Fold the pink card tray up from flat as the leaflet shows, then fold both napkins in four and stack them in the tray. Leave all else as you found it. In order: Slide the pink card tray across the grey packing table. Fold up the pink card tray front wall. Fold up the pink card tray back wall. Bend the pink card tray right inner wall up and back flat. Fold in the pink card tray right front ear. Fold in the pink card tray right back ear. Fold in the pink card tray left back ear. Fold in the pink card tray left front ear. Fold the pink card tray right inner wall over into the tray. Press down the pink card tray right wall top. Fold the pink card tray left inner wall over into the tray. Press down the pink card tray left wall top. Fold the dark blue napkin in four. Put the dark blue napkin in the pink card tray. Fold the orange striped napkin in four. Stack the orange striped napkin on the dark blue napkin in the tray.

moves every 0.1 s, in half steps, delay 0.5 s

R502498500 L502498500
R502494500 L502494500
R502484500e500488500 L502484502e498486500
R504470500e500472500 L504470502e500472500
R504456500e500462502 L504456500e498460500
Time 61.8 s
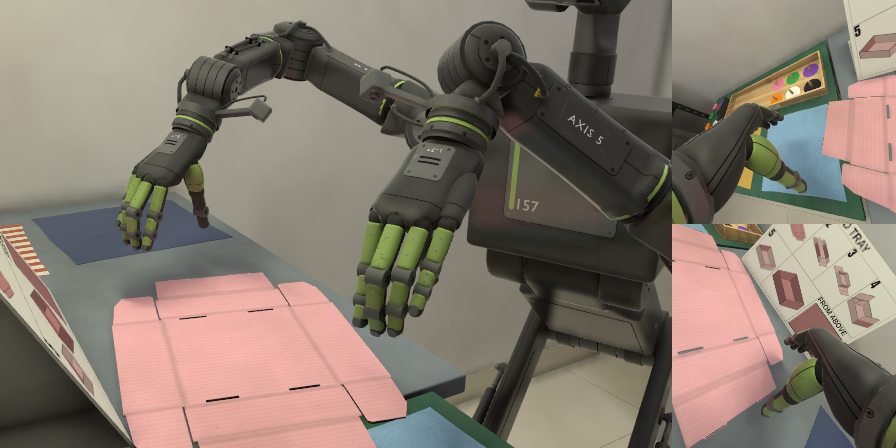C517 R447586506500600501445501417096t515488623i521606624m504606625r487607622l472604602e485531598 L517567408500600500555500584096t515512623i521394624m504394625r487393622l472396602e596558427

R504448500e500458502 L504448500e496454502
R502446502e500456500 L502448500e496452502
R502448502e500456500 L502450502e498452502
R502454500e500458500 L502456502e498456500
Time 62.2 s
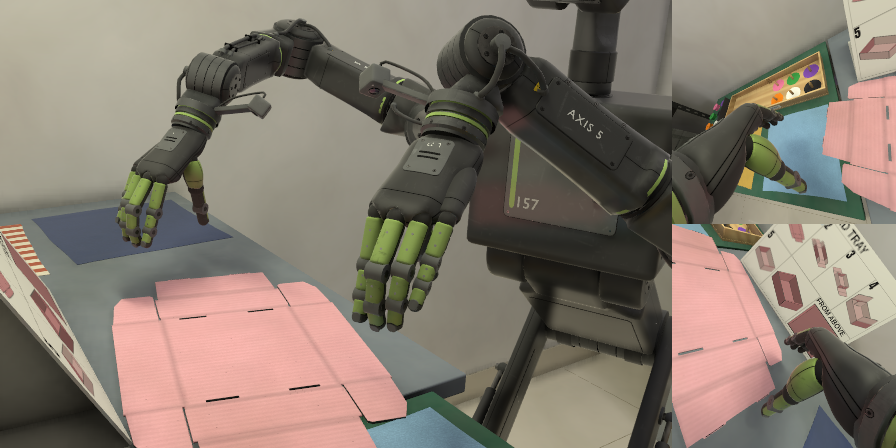C517 R447584506500600501445501417096t515488623i521606624m504606625r487607622l472604602e485530598 L517565408500600500555500584096t515512623i521394624m504394625r487393622l472396602e596557427

R502458500e500460500 L504456500e498458500
R502458500e500462500 L504458500e498460500
R502460500e500464500 L504462500e500462500
R504462500e500466500 L502464500e498464500
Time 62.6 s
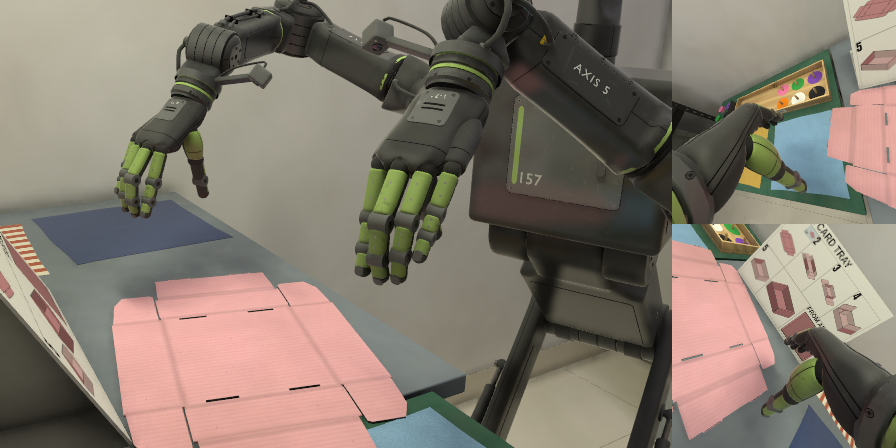C517 R447574506500600501445501417096t515488623i521606624m504606625r487607622l472604602e485521598 L517554408500600500555500584096t515512623i521394624m504394625r487393622l472396602e595547427

R504464502e498468500 L502464500e498466502
R502460502e498464502 L502460502e498462502
R502456500e498458500 L504456502e498458500
R504458500e498456500 L504458500e500458500
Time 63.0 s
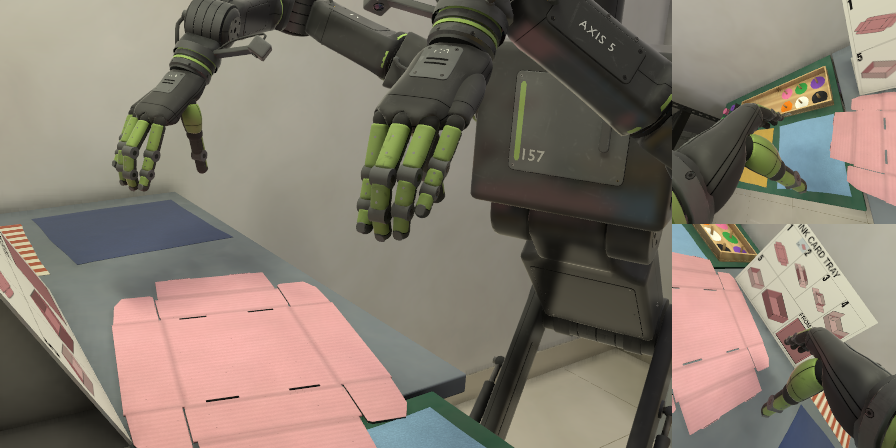C517 R447565506500600501445501417096t515488623i521606624m504606625r487607622l472604602e485512598 L517545408500600500555500584096t515512623i521394624m504394625r487393622l472396602e595538427

R504470500e498464500 L504470500e502468500
R504484500e498482500 L504484502
hold
R502496502
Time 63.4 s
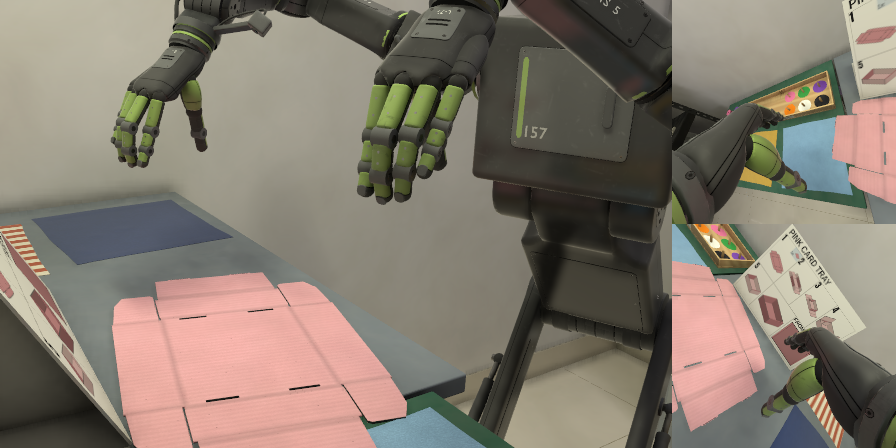C517 R447557506500600501445501417096t515488623i521606624m504606625r487607622l472604602e485504598 L517537408500600500555500584096t515512623i521394624m504394625r487393622l472396602e595530427

hold
hold
hold
B499499495
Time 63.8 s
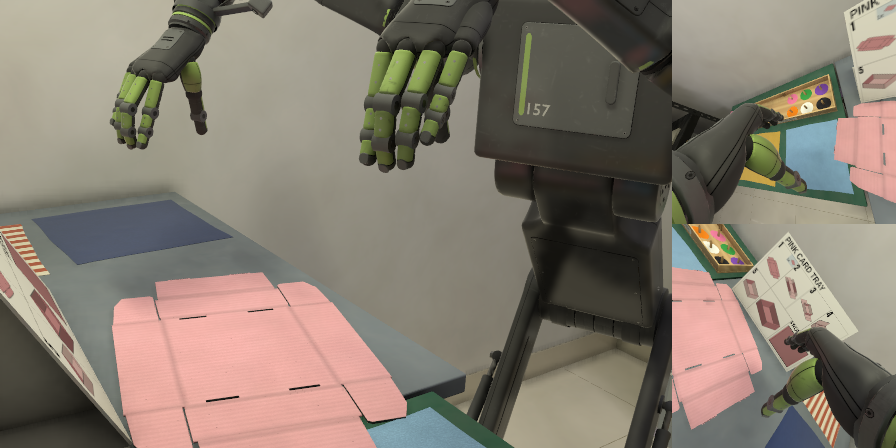C517 R448552506500600501445501417096t515488623i521606624m504606625r487607622l472604602e485496598 L517532408500600500555500584096t515512623i521394624m504394625r487393622l472396602e596523427

B496495484
L502496502 B492490468
B488485453
B485482441
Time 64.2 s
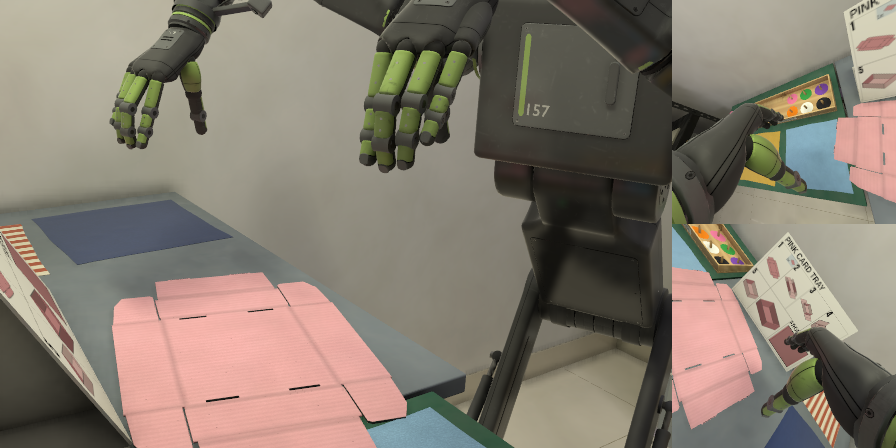C517 R447552506500600501445501417096t515488623i521606624m504606625r487607622l472604602e485496598 L517532408500600500555500584096t515512623i521394624m504394625r487393622l472396602e596524427

B483480434
B482480431
B482480433
B484482438
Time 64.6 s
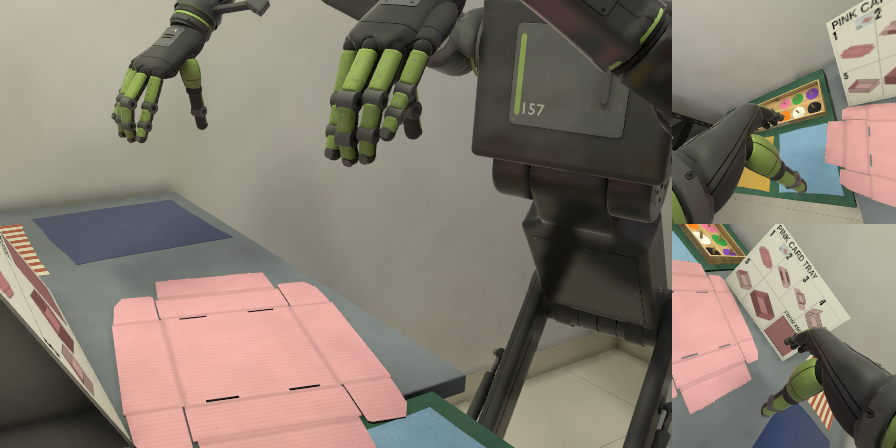C517 R445551519500600502439501420096t515488623i521606624m504606625r487607622l472604602e487496606 L508532416500600500560500580096t515512623i521394624m504394625r487393622l472396602e590523430

B487484447
B490488459
L502500496 B494493475
hold
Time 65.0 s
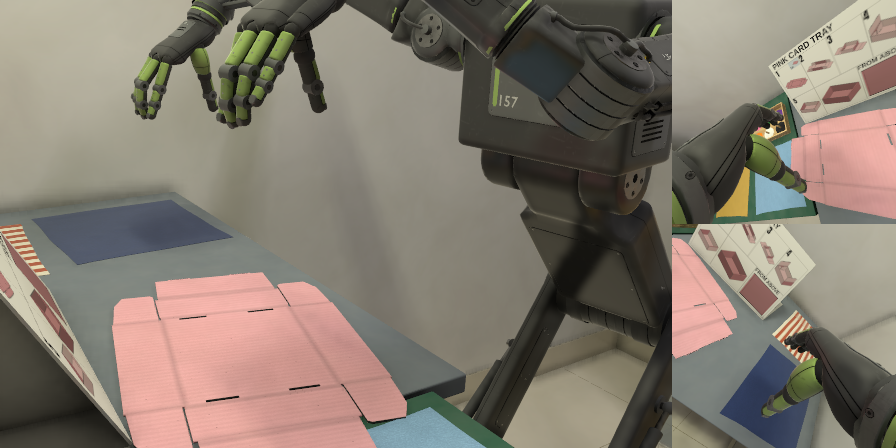C517 R442552562500600501425501434096t515488623i521606624m504606625r487607622l472604602e501496636 L484532449501600500575500566096t515512623i521394624m504394625r487393622l472396602e568523444

hold
hold
hold
hold
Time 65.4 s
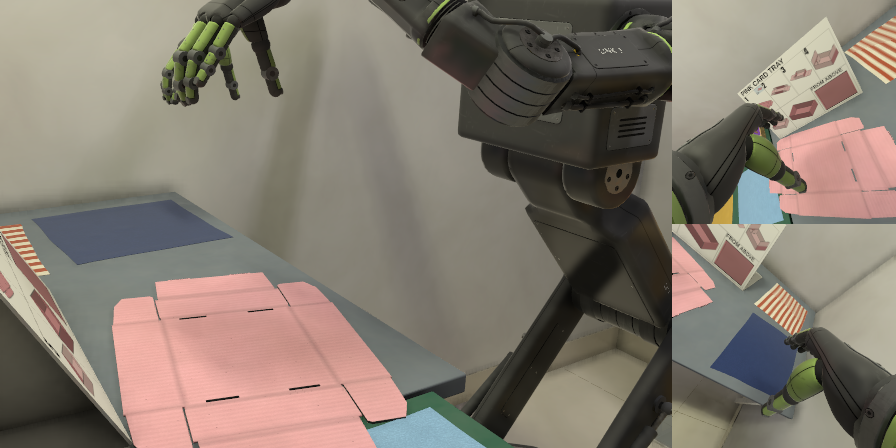C517 R446552592500600501416501446096t515488623i521606624m504606625r487607622l472604602e516496659 L471532474501600500584500555096t515512623i521394624m504394625r487393622l472396602e551523459

hold
hold
hold
hold
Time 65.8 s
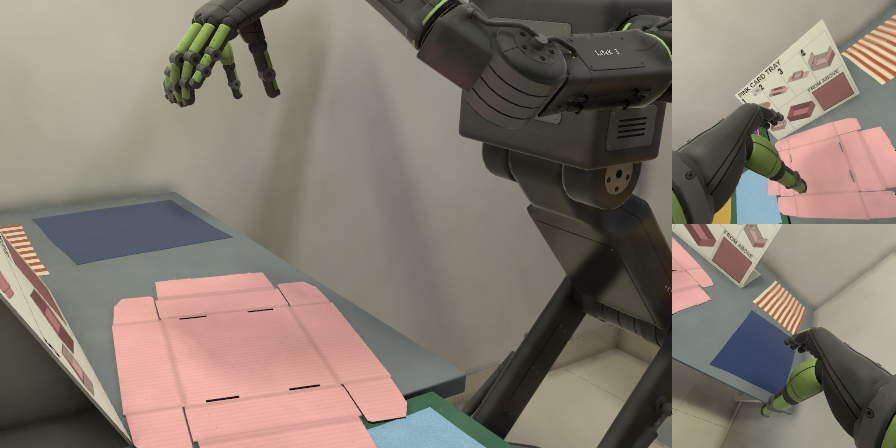C517 R447551592500600501416501446096t515488623i521606624m504606625r487607622l472604602e518496661 L470532474500600500584500554096t515512623i521394624m504394625r487393622l472396602e550524460

hold
hold
Ri499500500m500491500r500498500
Ri497500500m500470494r500475500l501490505
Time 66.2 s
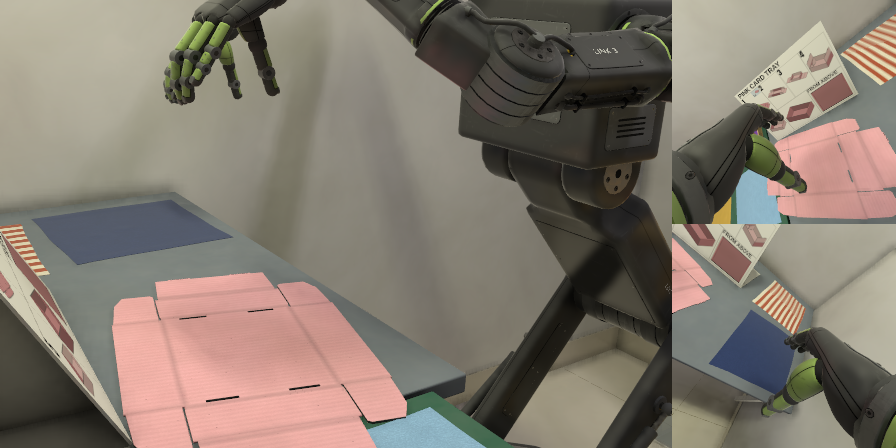C517 R446551593500600501416501446096t515488623i521606624m504606625r487607622l472604602e518496662 L470532475500600500584500554096t515512623i521394624m504394625r487393622l472396602e550523460

Ri495500500m501448474r501445484l504460505
Ri495500500m502450454r502442458l507438483
Rm502472458r502464448l506450456
Rr501489463l503478457
